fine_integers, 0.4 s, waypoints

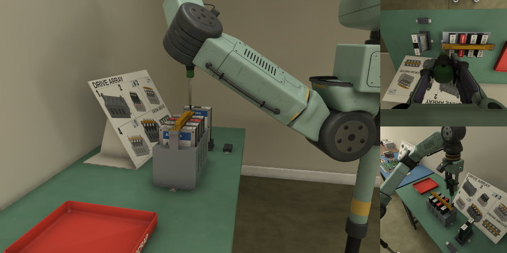R 598 -265 335, 1 -5 -100, 0 100 -5, 31. Base. Camera 406 682 385, 19 -95 -27, -98 -20 1
59816,-26457,33535,33,31315,-827,3057,0,0,0

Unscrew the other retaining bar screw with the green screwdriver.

59645,-26716,33560,14511,27540,-599,105,3,0,0
